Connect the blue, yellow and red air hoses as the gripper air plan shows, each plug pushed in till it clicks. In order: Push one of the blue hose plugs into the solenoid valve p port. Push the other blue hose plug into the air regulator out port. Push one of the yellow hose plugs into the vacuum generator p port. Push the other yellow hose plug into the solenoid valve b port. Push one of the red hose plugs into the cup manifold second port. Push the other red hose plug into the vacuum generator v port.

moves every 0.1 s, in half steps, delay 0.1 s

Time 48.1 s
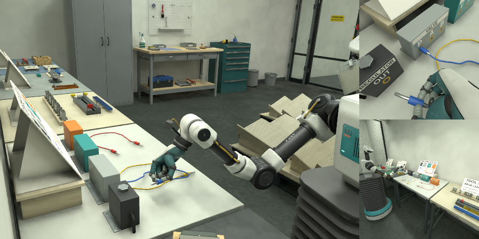C518 R489632481494576435424538552003t518534606i518558608m506545562r490543555l478542550e578631505

R505520483495538487500t501511494i502489493r500500501
R506524478496538489500
R497528474496534491500t502512494i503488493
R486532470496528493500
R478528472497520495500i502487492
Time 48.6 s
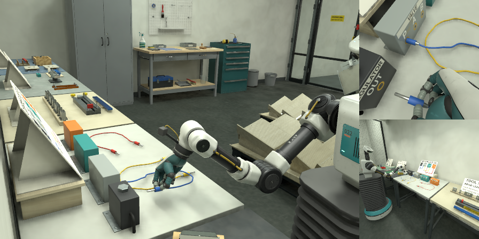C518 R489637476482575436448548571003t518534606i519558608m506545563r490543556l478542550e580630497

R480518480t502514492
R485508489500504500500
hold
hold
hold
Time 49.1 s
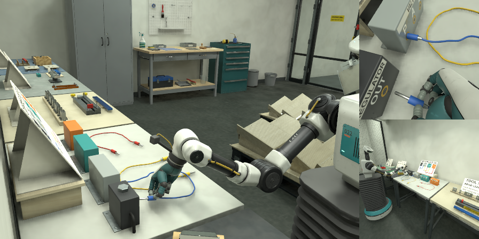C518 R484642472478574437456550575003t517534607i518557608m506545563r490543556l478542550e579628494

hold
hold
R504496499502498498500
R504496499503496495500
R502496500506492489500
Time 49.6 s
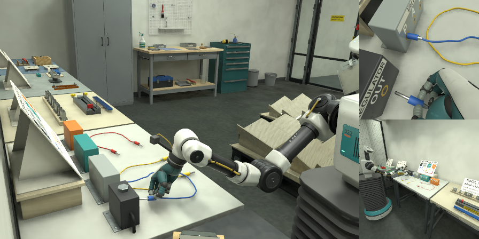C518 R484642472479575437456550574003t517534607i518557608m506545563r490543556l478542550e579627494

R500496500509488484500
R498494498511488484500
R497496496509488486500
R495496495506492491500
R495496497503496495500
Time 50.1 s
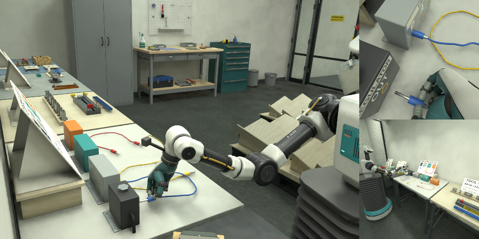C518 R484642472492580441455550574003t517534606i518557608m506545563r490543556l478542550e574621494

hold
hold
hold
R497496496500498500500
R493496493
R488496490
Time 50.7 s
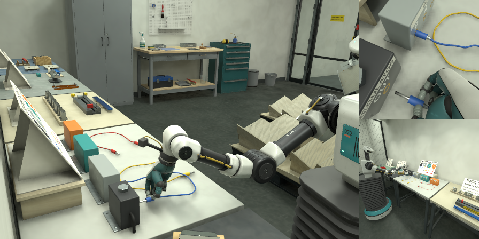C518 R483642472495581442455550574003t517534606i518557608m506545563r490543556l478542550e572618494

R488496490
R485494489
R485496489
R485496489499502504500
R485496489497504507500
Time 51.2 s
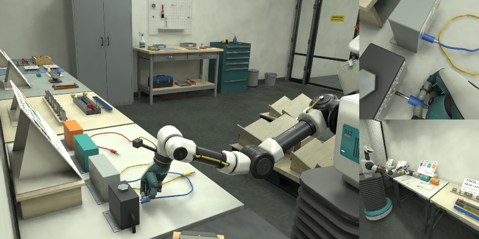C518 R478642469495581442454550573003t517534606i518557608m506545563r490543556l478542550e570614493

R485496489493508514500
R485496489489512516500
R485496487491510516500t503514492
R481494486t503516491i503485490
R478494484497502505500t504518490i504484489
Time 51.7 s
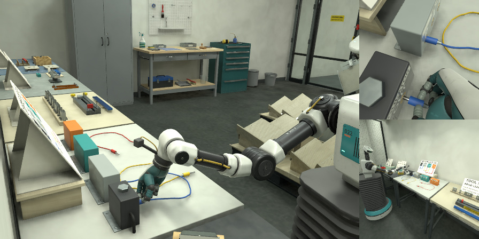C518 R475642467484577438454550574003t517534606i518558609m506545563r490543556l478542550e571615492

R476494482t504519488i504482487
R476494482t505520488i504481487
R479494486t506520488
hold
hold
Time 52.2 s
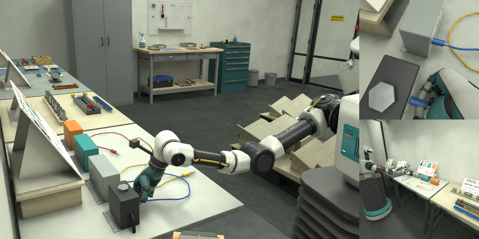C518 R471642465483576437455550574002t515534606i518558609m506545563r490543556l478542550e569610491

hold
R497494496t505515492i503485491
R502496498t502505497i501495497
Rt500499500i500501500
R502494500t499496501i499503500
R503486505t499494502i499505500
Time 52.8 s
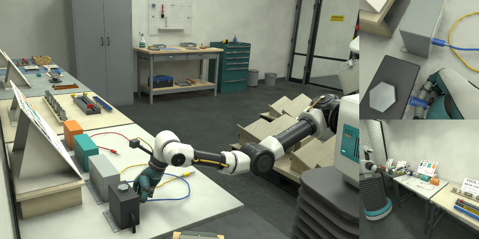C518 R471642465482576437454550573003t515534606i518558608m506545563r490543556l478542550e569611491

R507478515t501492501i499508499m500499505r500498503l500500503
R512458528504498497500t502496499i499506499m500498507r500499503l500498503
R513448544507496494500t502500499i500503500m500498507r500498507l501498504
R513446567513492491500m500500506r500500504l501498505
R517458584516488487500t501502500i500499500m500500505r500499503
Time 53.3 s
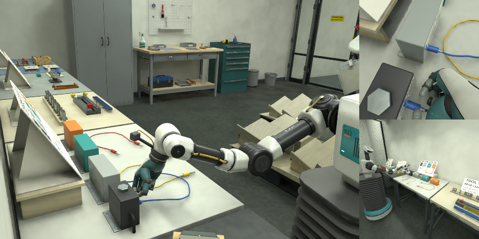C518 R472636470484577438454550574013t516527606i517566608m506543569r490541560l478541554e568611493

R517470593520486486500r500500502l500500503
R517480594521486483500r500500502l500500502
R517488593523486483500r500500502
R519490592525486483500r500500502
R518492590525486483500
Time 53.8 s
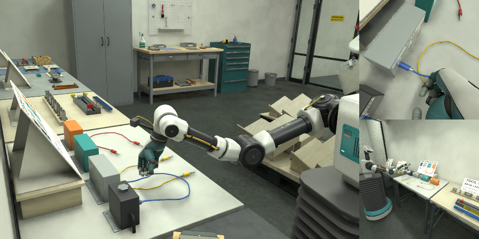C518 R476631492500587450452543576011t517529606i517566608m506543574r490541564l478540559e563608503

R518492590525488483500r500499501l501499501
R516494589527488482500
R518494588527488484500
R517496584527488484500
R517496584529488484500
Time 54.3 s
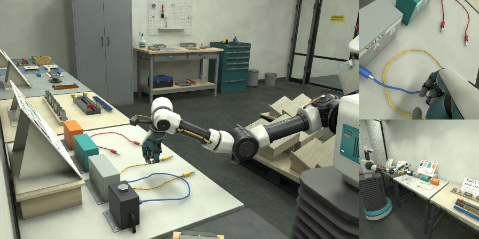C518 R480630515517594471449534579011t517529606i517566608m506543574r490540566l479539560e560604510

R516496580529488484500
R516496578530488486500
R516498580530488486500
R516498580532488485500
R516500578532488487500
